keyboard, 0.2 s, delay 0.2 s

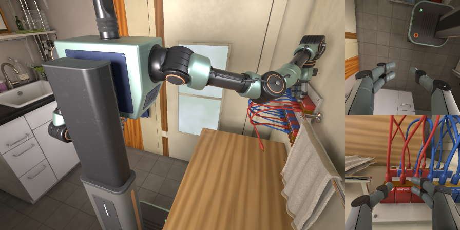R 592 354 757, 11 99 1, 27 -4 96, 38, tips 0 -29 146, 12 26 147, -12 26 147. L -373 687 935, 0 100 0, -26 0 -97, 29, tips 0 24 146, 12 -23 147, -12 -23 146. Base. Camera 1523, -1 51 86, 100 2 0

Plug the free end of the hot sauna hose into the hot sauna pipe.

R> r5 w4 k8 q9 l7 x1 L> x1
